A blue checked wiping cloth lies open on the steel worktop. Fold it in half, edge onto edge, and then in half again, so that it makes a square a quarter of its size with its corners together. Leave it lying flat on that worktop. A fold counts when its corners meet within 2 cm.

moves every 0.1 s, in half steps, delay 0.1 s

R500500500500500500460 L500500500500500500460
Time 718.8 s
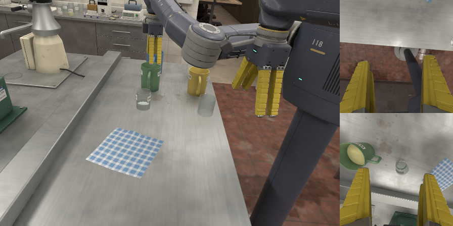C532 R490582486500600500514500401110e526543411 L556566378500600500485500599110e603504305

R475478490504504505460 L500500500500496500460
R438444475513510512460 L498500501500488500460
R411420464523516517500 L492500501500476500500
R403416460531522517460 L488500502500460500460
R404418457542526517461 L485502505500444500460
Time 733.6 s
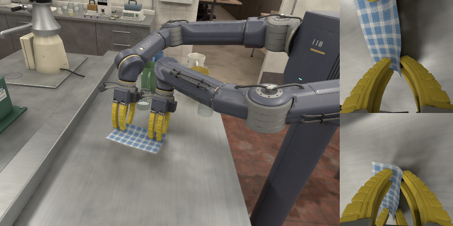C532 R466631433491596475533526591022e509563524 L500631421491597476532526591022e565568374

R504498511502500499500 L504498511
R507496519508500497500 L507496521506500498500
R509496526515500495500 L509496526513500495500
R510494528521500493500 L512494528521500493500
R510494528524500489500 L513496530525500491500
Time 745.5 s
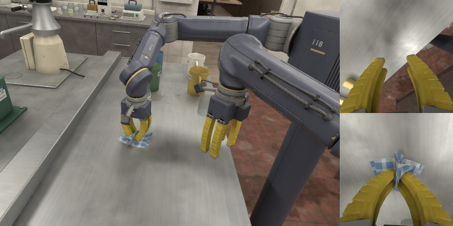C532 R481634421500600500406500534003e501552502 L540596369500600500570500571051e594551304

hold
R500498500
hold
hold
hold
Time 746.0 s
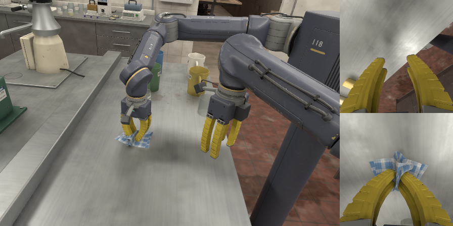C532 R481634421500600500406500534003e501552502 L540596369500600500570500571051e594551304

hold
R500500500500500500504
hold
R500500500500500500495
hold
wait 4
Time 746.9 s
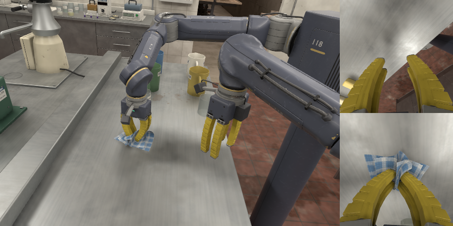C532 R481634421500600500406500534003e501552502 L540596369500600500570500571051e594551304

hold
hold
R500504500500500500510
R500506500500500500526
hold
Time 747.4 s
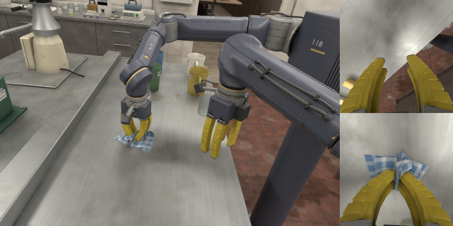C532 R481634421500600500406500534002e501552502 L540596369500600500570500571051e594551304

R500504500500500500540
R500502500500500500540
R501502502500500500540
R501504502500500500540
R501504502502500499540
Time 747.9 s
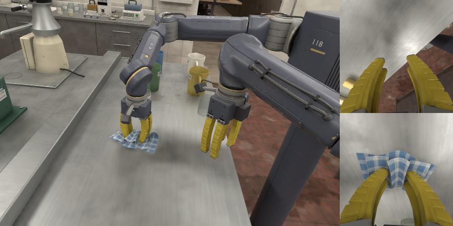C532 R481633421500600500406500534045e502552502 L540596369500600500570500571051e594551304

R501506502502500499539
hold
R500504500
R500500500
R500490500
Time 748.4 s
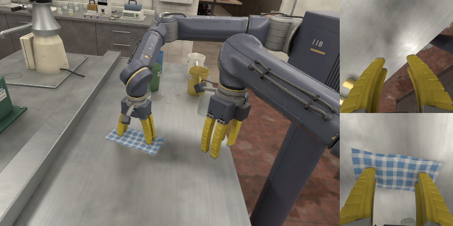C532 R481633421500600500406500534092e501552502 L540596369500600500570500571051e594551304

R500478500
hold
R500492500
hold
hold
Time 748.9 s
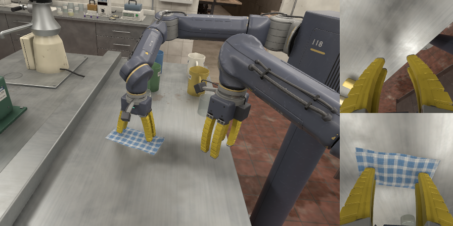C532 R481630421500600500406500534092e501550502 L540596369500600500570500571051e594551304

R500500500500500500460
hold
hold
hold
hold
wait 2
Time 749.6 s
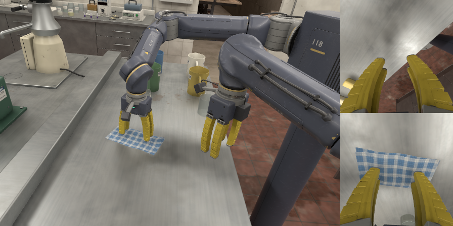C532 R481630421500600500406500534069e501550502 L540596369500600500570500571051e594551304

hold
R500502500
R497504497498502501500
R496508495498504501500
R496510495
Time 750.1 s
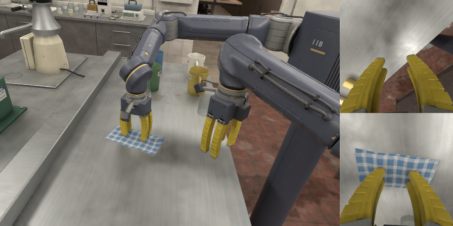C532 R480631421500600500406500535053e501551502 L540596369500600500570500571051e594551304

R499510496500502500500
R499510498
R500512500
R500512500
R500500500
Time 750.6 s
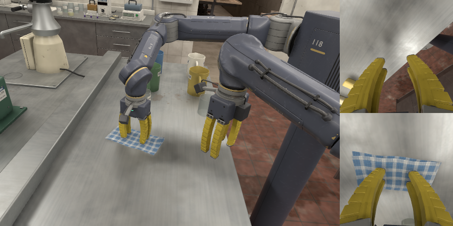C532 R480633420500600500407500536053e501552501 L540596369500600500570500571051e594551304

hold
hold
hold
hold
hold
R500504500
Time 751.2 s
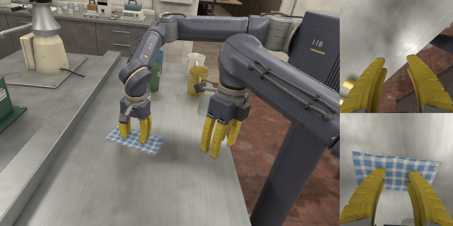C532 R480633420500600500407500536053e501552501 L540596369500600500570500571051e594551304

R500506500500500500490
hold
R500508500500500500490
hold
hold
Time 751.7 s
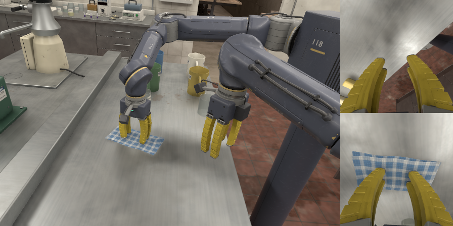C532 R480633420500600499407500536053e501552501 L540596369500600500570500571051e594551304

R501508502502500499490
R503506501502500499490
hold
hold
hold
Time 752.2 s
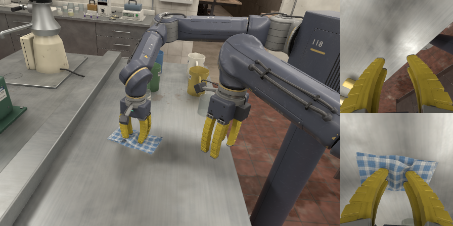C532 R480633420500600500407500536037e501552501 L540596369500600500570500571051e594551304

hold
R501496502
R501486502
R500478500
R500476500500500500540
R500484500500500500540
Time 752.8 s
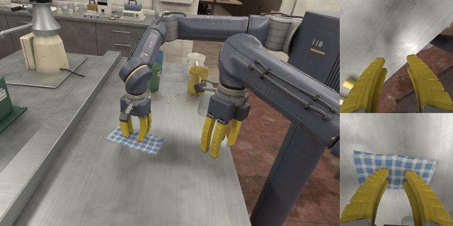C532 R480631420500600500407500536037e501551501 L540596369500600500570500571051e594551304

R500492500500500500540
R500498500500500500540
R498500501500500500540
R498500501500500500540
R500500500500500500529
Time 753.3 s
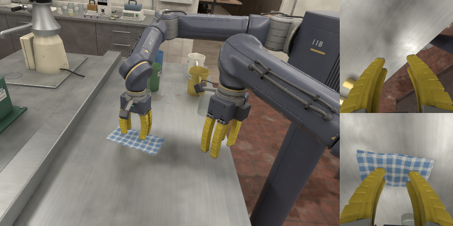C532 R480628420500600500407500536059e501550502 L540596369500600500570500571051e594551304

hold
hold
hold
R500502500
R500510500
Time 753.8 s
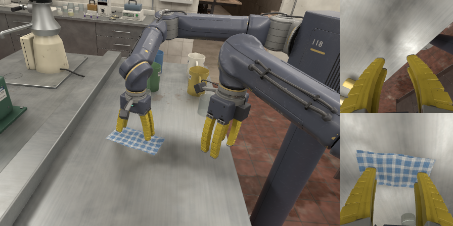C532 R480628420500600500407500536089e501549502 L540596369500600500570500571051e594551304

R500518500
R500514500
hold
hold
R500502500500500500506
R502504499
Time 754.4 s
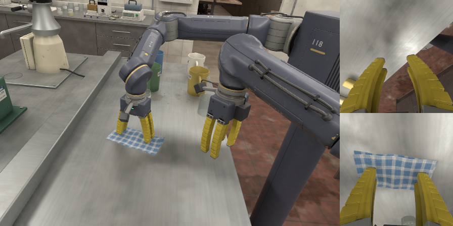C532 R480631420500600500407500536089e501551501 L540596369500600500570500571051e594551304

R506508498
R506510498
R502512499
R499512498
R499512498
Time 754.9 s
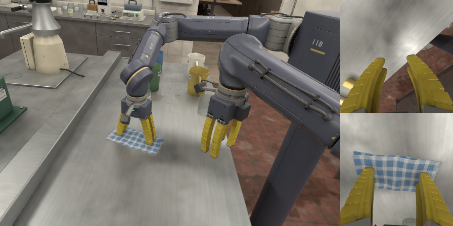C532 R481633420500600500407500536095e501552501 L540596369500600500570500571051e594551304

R500512500
R501500502
hold
hold
hold
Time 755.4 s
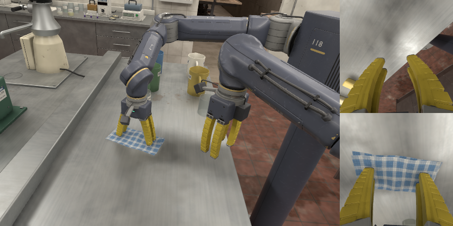C532 R481633420500600500407500536095e501552501 L540596369500600500570500571051e594551304

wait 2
R500504500
R500506500500500500490
R500504500500500500490
R500504500500500500490
hold
R500504500500500500490
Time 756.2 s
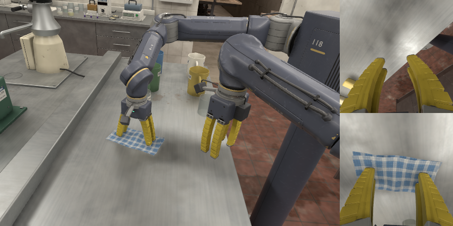C532 R481633420500600500407500536089e501553501 L540596369500600500570500571051e594551304

R501506502500500500490
R501506502500500500490
R501506502500500500490
R501506502502500499490
R499508503502500499490
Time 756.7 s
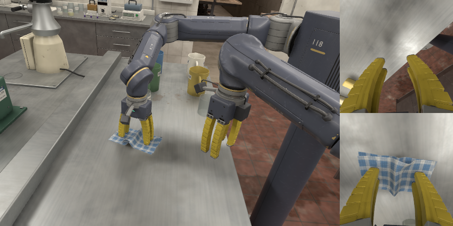C532 R481633420500600499407500536078e501552501 L540596369500600500570500571051e594551304

R500508500500500500490
R501508502500500500490
R501508502500500500490
hold
R501508502500500500490
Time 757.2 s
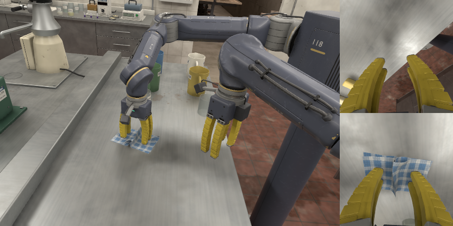C532 R481633420500600499407500536061e501552501 L540596369500600500570500571051e594551304

hold
R501508502502500499507
hold
hold
hold
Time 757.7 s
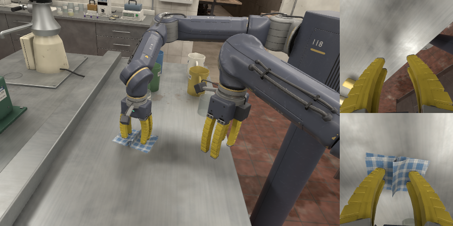C532 R481633420500600500407500536053e501552501 L540596369500600500570500571051e594551304

hold
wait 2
R500510500500500500490
R500510500500500500490
R501510502500500500490
hold
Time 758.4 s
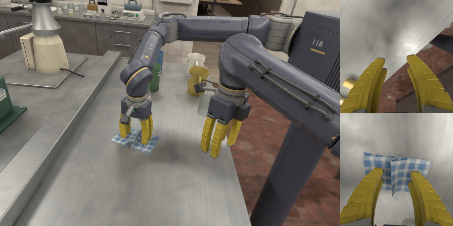C532 R481633420500600500407500536062e501552501 L540596369500600500570500571051e594551304

R501510502500500500490
hold
hold
hold
R501510502501500497490
hold
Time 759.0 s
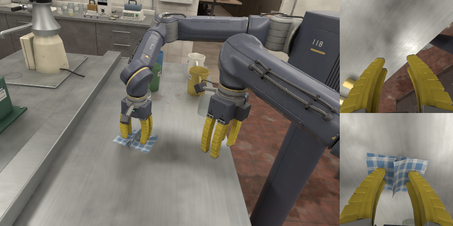C532 R481633420500600499407500536048e501552501 L540596369500600500570500571051e594551304

hold
R501510502500500500500
hold
hold
hold
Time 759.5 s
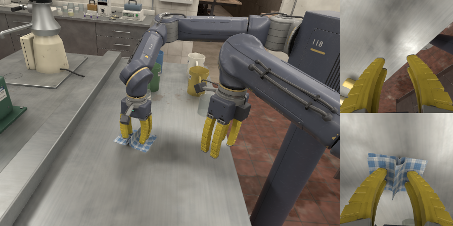C532 R480633420500600499407500536045e501552501 L540596369500600500570500571051e594551304

hold
R501512502500500500490
R501512502500500500490
R501512502502500499490
R501512502502500499490
R501512502500500500490
R501512502499500498490
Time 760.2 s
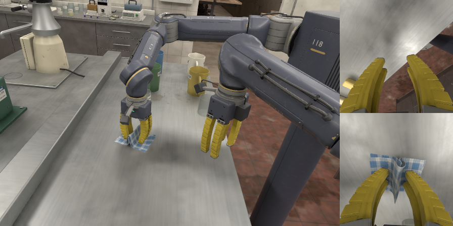C532 R480633420500600500407500536037e501552501 L540596369500600500570500571051e594551304

R501512502501500497490
R503510501502500499490
R503510501500500500490
hold
hold
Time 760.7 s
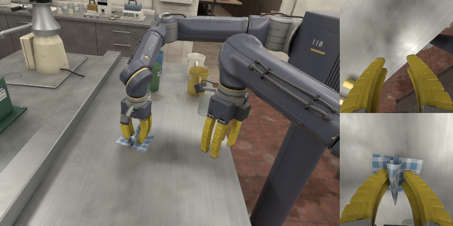C532 R481633420500600500407500535028e501552501 L540596369500600500570500571051e594551304

hold
hold
R501508502500500500490
hold
R501506502
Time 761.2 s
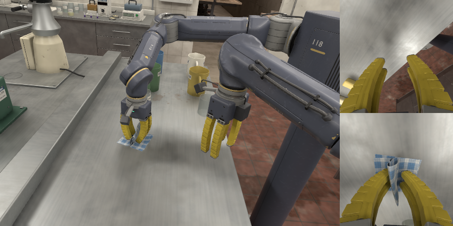C532 R481634420500600499406500535014e501553501 L540596369500600500570500571051e594551304

R501506502502500499494
hold
R500504500
hold
R500504500500500500497
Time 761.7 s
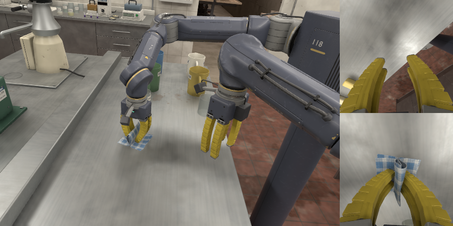C532 R481634420500600500406500535007e501553501 L540596369500600500570500571051e594551304

hold
R501502502
hold
R500502500
R500502500500500500490
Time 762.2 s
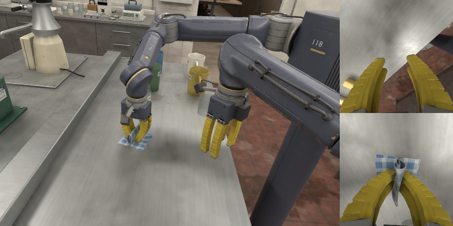C532 R481634420500600500406500535003e501553501 L540596369500600500570500571051e594551304

hold
hold
hold
R500498500
R500492500502502499500
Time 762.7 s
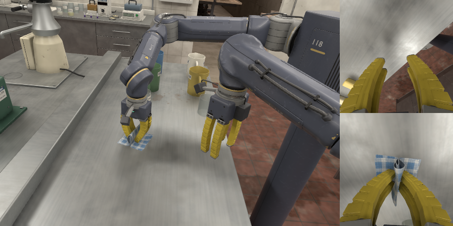C532 R481634420500600500406500535003e501553501 L540596369500600500570500571051e594551304

R500482500
R500472500
R500466500
R500462500
R500462500
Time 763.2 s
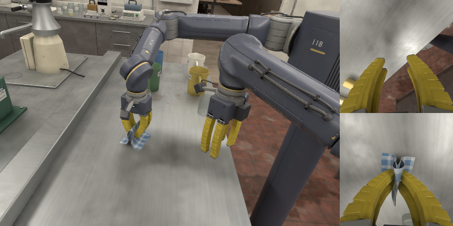C532 R481628420500600500407500536003e501550501 L540596369500600500570500571051e594551304

R500464500
R500472500
R498478501
hold
R500498500
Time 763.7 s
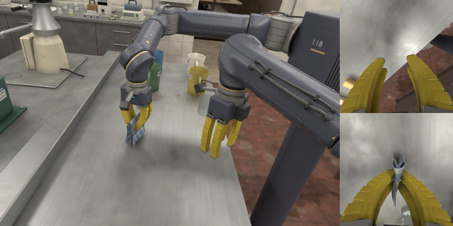C532 R481620420500600500407500536003e501545502 L540596369500600500570500571051e594551304

hold
hold
hold
hold
hold
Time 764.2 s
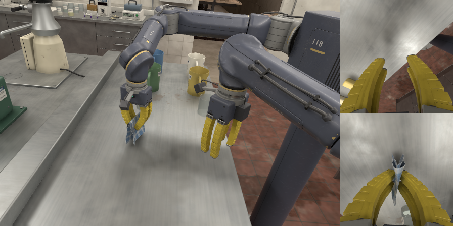C532 R481620420500600500407500536003e501545502 L540596369500600500570500571051e594551304

hold
hold
hold
hold
R502498499502500512500
R504496499509500525500
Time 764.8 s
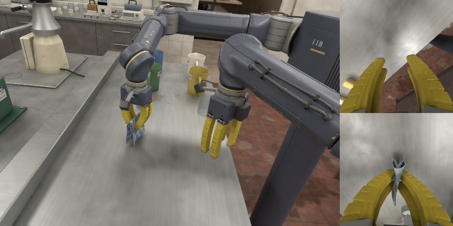C532 R481620420500600500407500536003e501545502 L540596369500600500570500571051e594551304

R509496497512500534500
R513500493515500535500
R517504494515500535500
R520506491514500533500
R526512489513500531500
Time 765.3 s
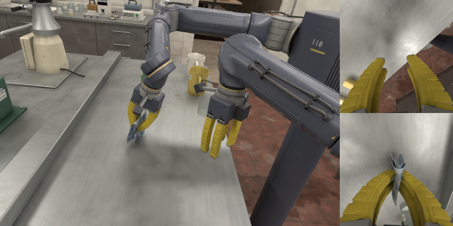C532 R483620419473596510411471535003e500540496 L540596369500600500570500571051e594551304

R530518487512500528500
R534524488508500523500
R538526487506500517500
R538526487
R535524485
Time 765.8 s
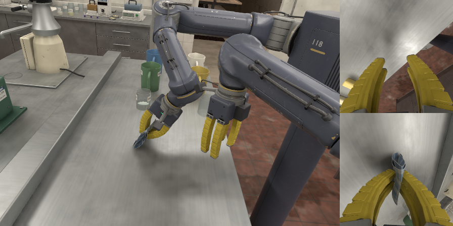C532 R491625416452586518420448531003e500540482 L540596369500600500570500571051e594551304

R530520487
R525516491500500500512
R513508495
hold
hold
